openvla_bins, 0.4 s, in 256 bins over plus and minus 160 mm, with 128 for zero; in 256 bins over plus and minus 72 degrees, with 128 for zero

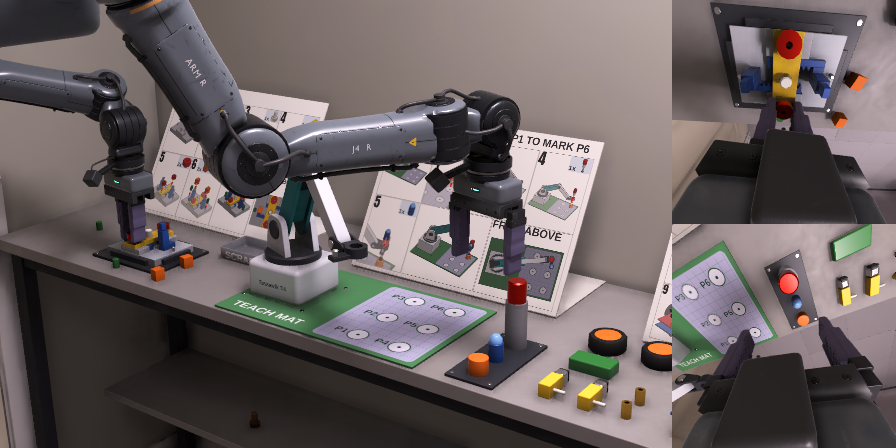R 221 47 1581, 3 94 33, 63 24 -74, 94. L -386 17 2038, 3 94 33, 71 21 -67, 24. Base. Camera 732, -3 -94 -33

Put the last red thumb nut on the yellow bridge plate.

128 128 128 128 128 128 255 128 128 129 131 211 157 0 128 128 128
